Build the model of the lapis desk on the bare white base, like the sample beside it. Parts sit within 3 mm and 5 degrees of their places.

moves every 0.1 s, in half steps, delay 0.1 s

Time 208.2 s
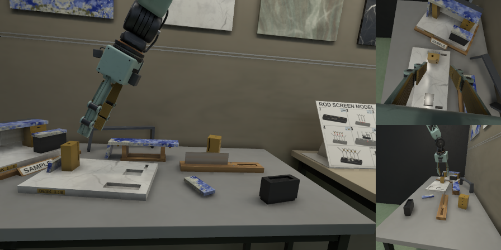C510 R431533416457590502503499600080e534371368

R604490552499506502500
R604494552499506502500
R604494552499506502500
R604496552499506502500
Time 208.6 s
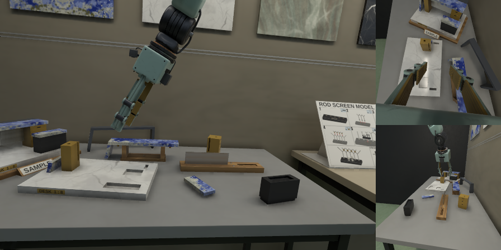C510 R452531427453588504508499600080e547363376

R604494552499506502500
R604498552499506502500
R604500552501506503500
R604500552501506503500
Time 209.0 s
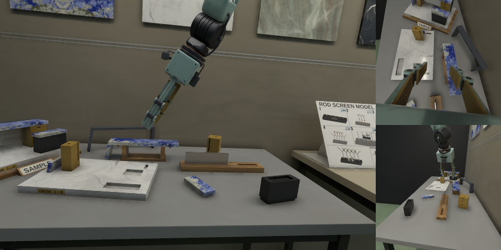C510 R473529438451587506512500599080e560358384

R603500554501506503500
R603502554499506502500
R604502552499506502500
R601502554501508503500
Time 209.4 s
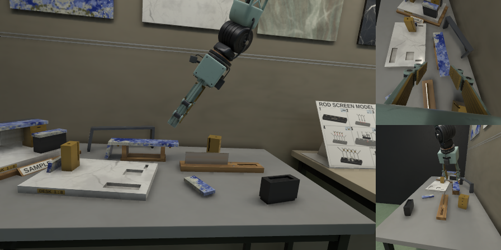C510 R494529449448585509516499599080e573356392

R601504554501508503500
R601504554501508503500
R600508555499506502500
R598512555499506502500
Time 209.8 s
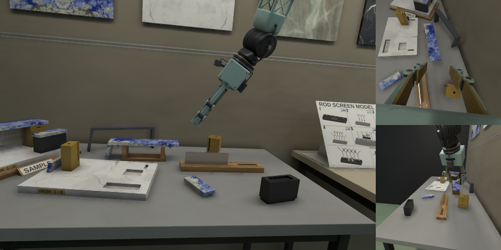C510 R515530459446583512521500598080e587355400

R590514553501506503500
R573520543501506503500
R553528534
R526530520
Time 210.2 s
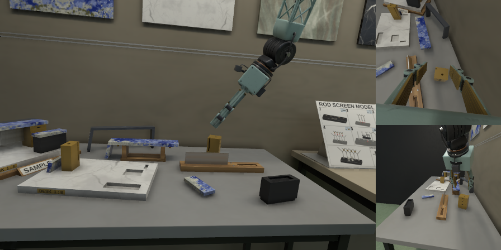C510 R534532470444582514525500597080e600358408

R503526508501502498500
R496514500
hold
hold
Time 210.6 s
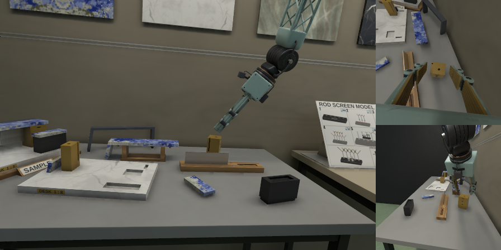C510 R537538472444582515526500597080e601362412

hold
R495516502
R490530502
R485548504
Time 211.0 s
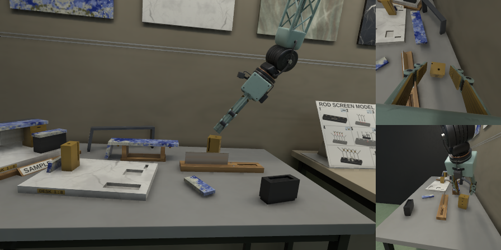C510 R537538472444582515526500596080e601362412

R481556504
R482556505
R484548506
R490532502
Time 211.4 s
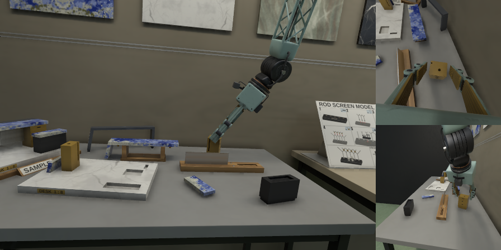C510 R533549473445582514526501597080e597371417

R493522501
hold
hold
hold
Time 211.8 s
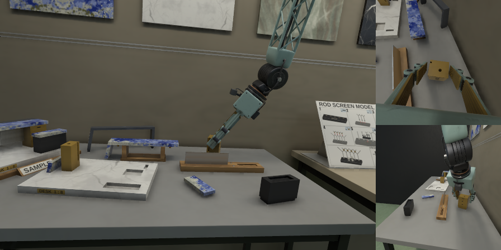C510 R531554474444582515526500597080e595376420

R500500500502500501466
hold
R500500500500500500500
hold
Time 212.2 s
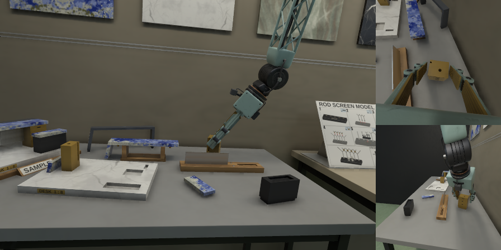C510 R531554474444582516526500597080e595376420

hold
hold
hold
hold
R500482500
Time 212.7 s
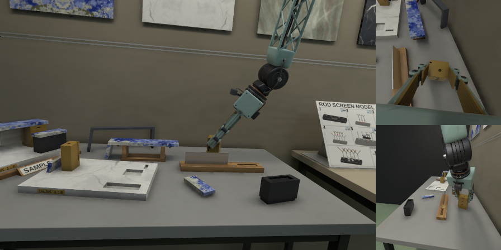C510 R532554474444582515526500596059e595375420

R498460499500502500500
R488432488499506497500
R475420473496512494500
R454424456494522489500
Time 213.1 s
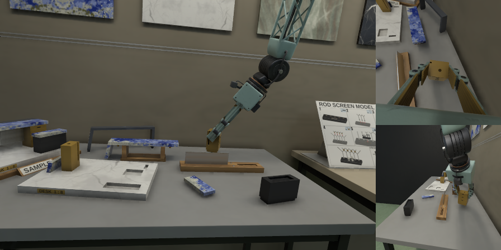C510 R530545473445582517529500596059e595370416

R438436442490528487500
R429454433491532485500
R429462433492534488500
R430472432494536489500
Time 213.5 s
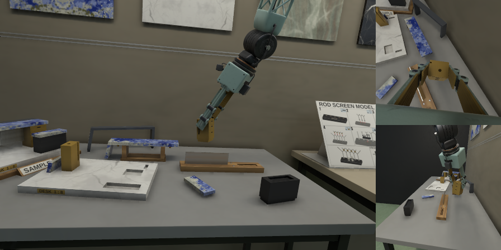C510 R518533461457587522548502588059e584355398

R430478432493536490500
R429484433495536491500
R431486434499536493500
R437492439500534496500
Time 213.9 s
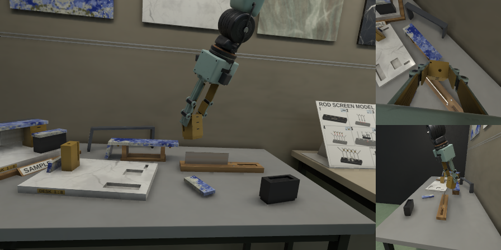C510 R502528446471591530572500570059e566349378

R444494444502530496500
R441494450503530499500
R443506435503532499500
R427496443508534501500
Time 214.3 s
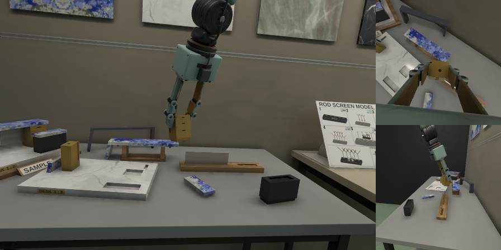C510 R491527437478591536584499554059e557349369

R432508437510538502500
R434508438510536502500
R433512440511536505500
R435520439512534508500
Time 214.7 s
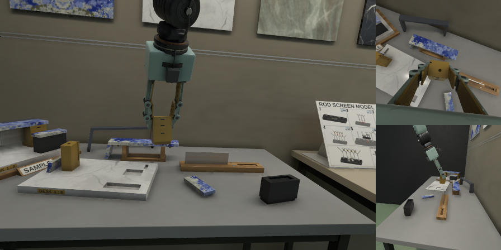C510 R476529422490588547596497527059e538355352

R435528440514534508500
R441538445514530508500
R450550454513526506500
R464558469509518504500
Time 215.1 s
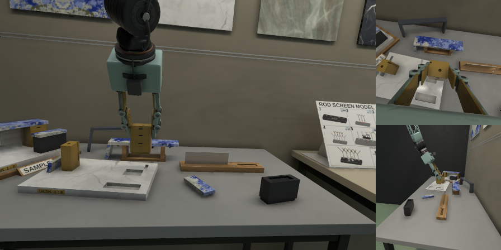C510 R465535412498584555600499506059e527363343

R481556483
R493548495
R500534500499498502500
R501520498
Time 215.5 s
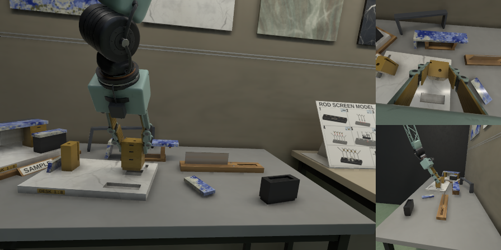C510 R461546409500581558600500500059e516374339

hold
hold
R500498500
hold
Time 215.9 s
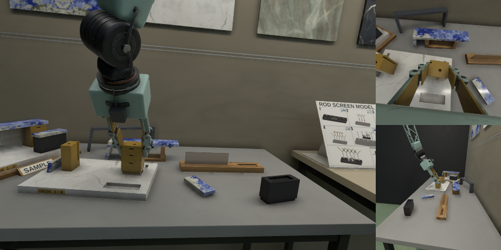C510 R461548409500582558600500500059e515376340

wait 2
R500500500
R500502500
R500504500
R500506500
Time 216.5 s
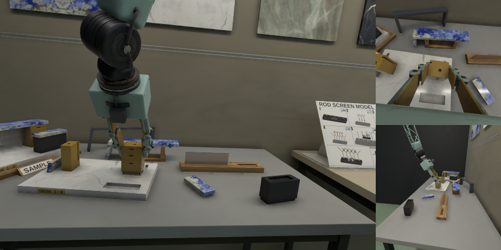C510 R461549409500582558600500500059e515377340

R500508500
R500510500
R500510500
R500508500
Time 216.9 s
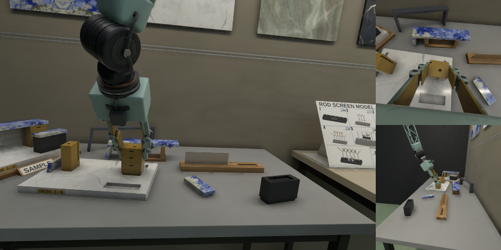C510 R461550409500582558600500500059e515378340

R501506498
hold
hold
hold
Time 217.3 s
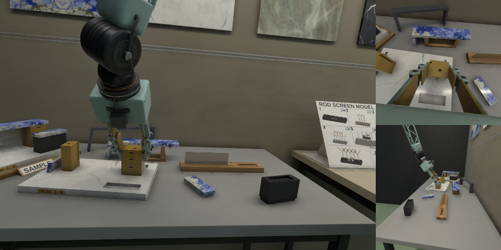C510 R461551409500582558600500500059e514378340

R500500500
hold
hold
hold
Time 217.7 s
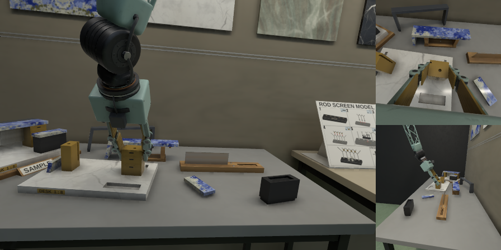C510 R461551409500582558600500500059e514378340

R500500500500500500517
hold
hold
hold
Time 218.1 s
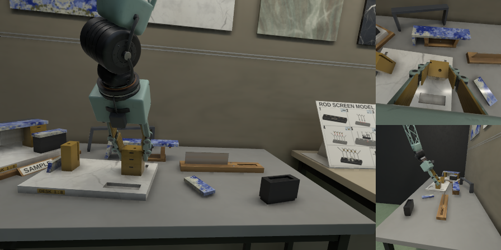C510 R461551409500582558600500500063e514378340

hold
hold
R501494498
R501478494
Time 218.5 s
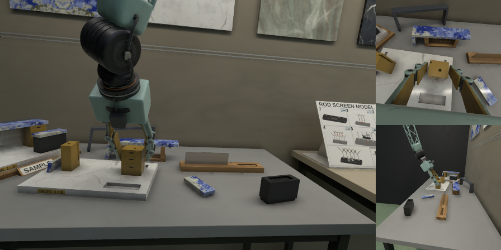C510 R461551409500582558600500500077e514378340

R502454486
R503426477500498500500
R511414481500492500460
R530432496499480497460
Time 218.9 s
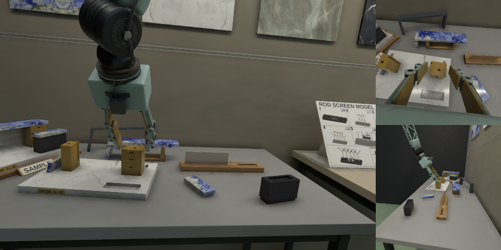C510 R462538405498581558600501503075e520367336

R546462514499470497460
R551484523501466498460
R548490521500466500500
R543494521498470499500
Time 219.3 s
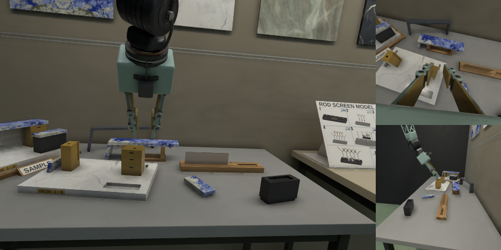C510 R470532408487581557597500522028e528359339

R543498521499472497500
R539498520501472498500
R536498518501474498500
R538500519498474499500
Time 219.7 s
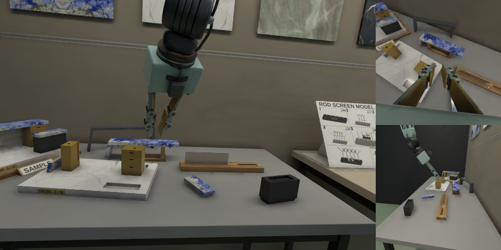C510 R480531412475581553590499544024e538353348

R536502518498474499500
R539502520500474500500
R537500521500472500500
R537500521500472500500
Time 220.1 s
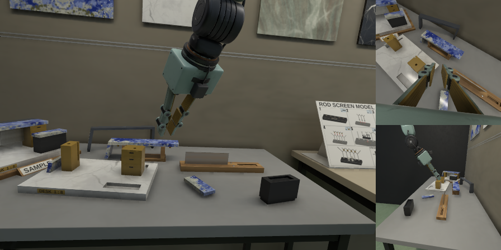C510 R486532415467581548581499558024e544351354

R540502522498470499500
R541504520498470499500
R542504523500468500500
R542504523500468500500
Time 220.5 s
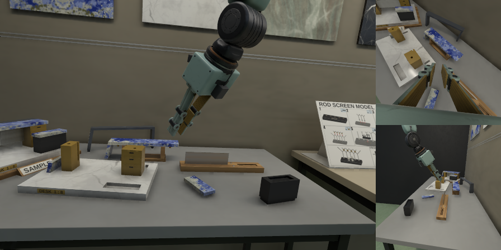C510 R495532420458581540567498574024e553349364

R544506524500468500500
R545506527498466499500
R546506525497466501500
R546506525497466501500
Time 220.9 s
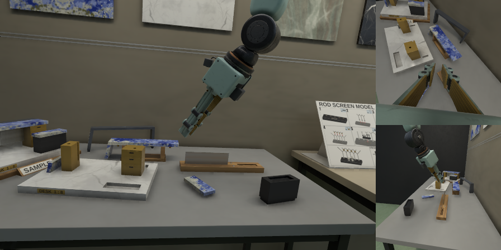C510 R504533425450581530548497587024e563350376

R546508525500466500500
R543510526500466500500
R545510527498466499500
R545510527498464499500
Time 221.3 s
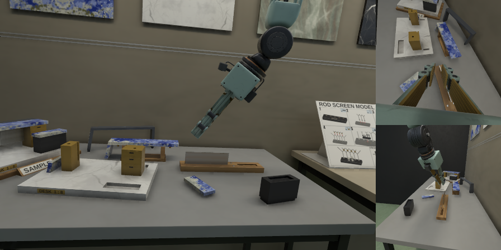C510 R513535430445581518527497596024e575351388

R545512527500464500500
R546516525500466500500
R542518523500468500500
R535520520500470500500
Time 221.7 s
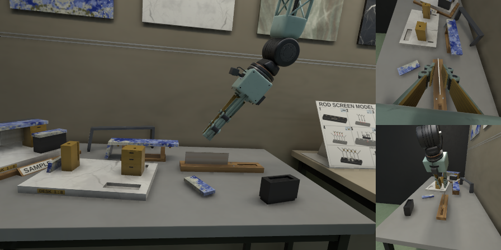C510 R522537435442582504502497600024e586355399

R526524516498476499500
R509526509
R498524504500496500500
hold
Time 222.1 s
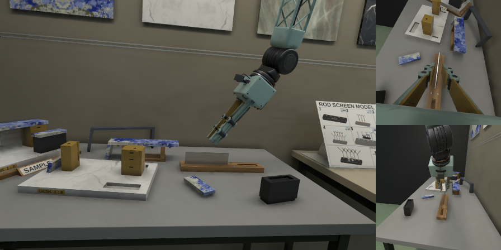C510 R527542438442582495489498599024e591361407

hold
hold
hold
R496514500503500499500
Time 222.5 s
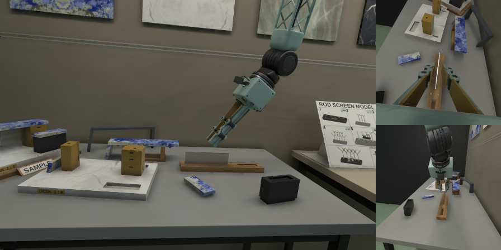C510 R526543438442581495488497599024e591362408

R490526498504500500500
R486542498
R484550497504500502500
R485550500
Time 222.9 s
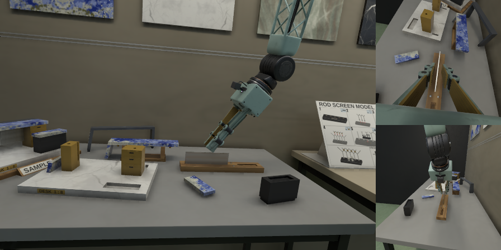C510 R524551437442582497488495599024e587368411

R487542501
R491528500
R493518501
hold
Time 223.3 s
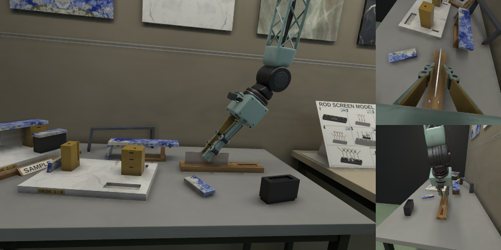C510 R522557437442581497488495599024e584373413

R500504500
hold
R500500500501502498476
hold
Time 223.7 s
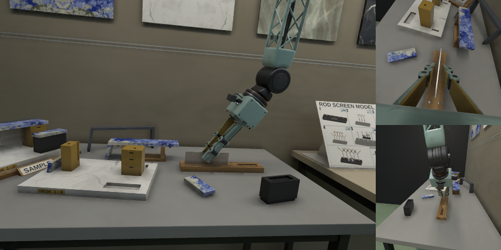C510 R521558437442582498488494599024e583374414

R500498500500500500500
hold
R500500500
hold
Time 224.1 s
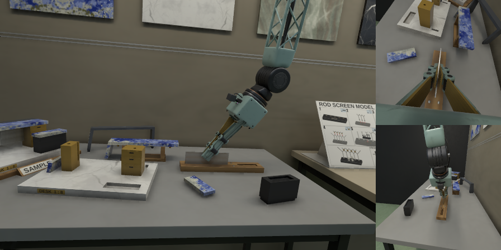C510 R521558437442582498488494599002e583374413

hold
hold
R501482498
R497462497
R484436493
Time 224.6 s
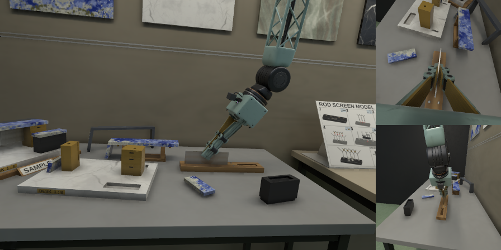C510 R521554437442581498489494599002e584371412

R463426486498502499500
R437430479
R417440474498502499500
R407452474499504502500
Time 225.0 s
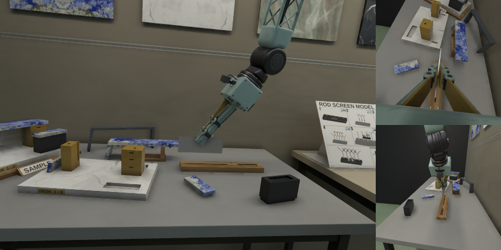C510 R510541433443582498490495599002e579360400

R405456473499504502500
R405460473499504502500
R403466472497504501500
R401470471498504504500
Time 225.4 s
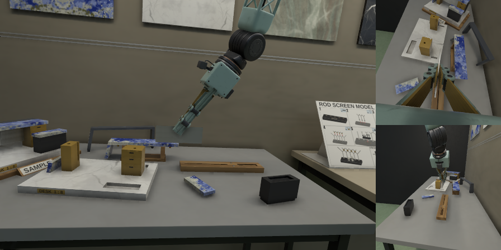C510 R490533428443582499493497600002e569356389

R398470472498504504500
R398472472498504504500
R398476472499504502500
R398480472499504502500
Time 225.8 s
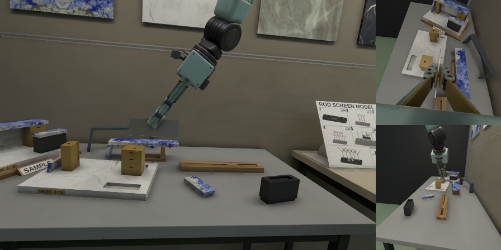C510 R472528423443582499495498600002e562356382

R398482472498504504500
R398488472498504504500
R400494473498504504500
R407502474499504502500
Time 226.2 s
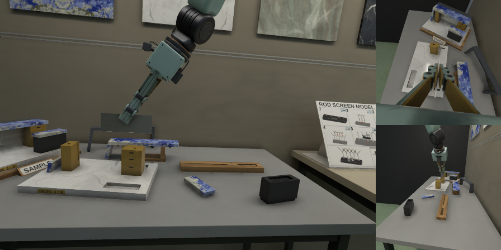C510 R451525417443582499498500600002e551358374

R419512480501504503500
R447526487
R470538493500502504500
R489534500
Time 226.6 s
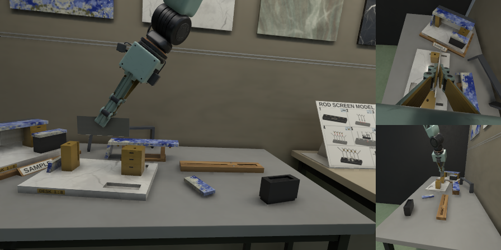C510 R437529414443582501500499600002e542364370

R499526502
hold
hold
R503500499
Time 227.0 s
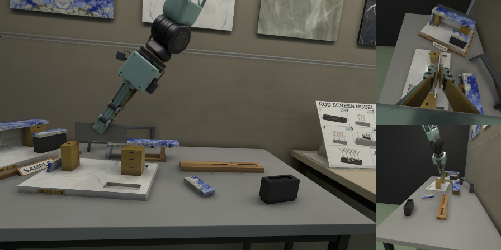C510 R436533414442581500501500600002e539368372

hold
R500502500
R500502500
R501506498
